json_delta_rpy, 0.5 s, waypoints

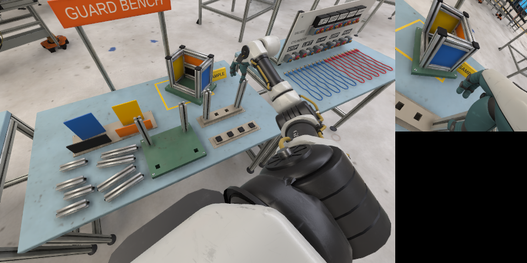R 498 -603 263, 0 0 -100, 99 -15 0, 49, tips 14 15 124, 23 79 126, 6 78 126, -10 40 66, -21 39 60. Base. Head -35 55. Camera 50 -48 766, 47 -33 -82, -57 -82 0

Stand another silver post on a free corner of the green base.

{"arm": {"position": {"x": -4.8, "y": -52.5, "z": 0.6}, "rotation": {"roll": -0.1, "pitch": 0.0, "yaw": -0.5}, "thumb": {"thumb_x": -0.1, "thumb_y": 0.1, "thumb_z": 0.0}, "index": {"index_x": 0.0, "index_y": -0.1, "index_z": 0.0}, "middle": {"middle_x": 0.0, "middle_y": -0.1, "middle_z": 0.0}, "ring": {"ring_x": -0.1, "ring_y": 0.1, "ring_z": -0.4}, "little": {"little_x": -0.5, "little_y": 0.1, "little_z": -0.6}}, "base": {"forward": 0.1, "left": 0.0, "turn_left": 0.0}, "head": {"pan": 0.1, "tilt": 0.0}}
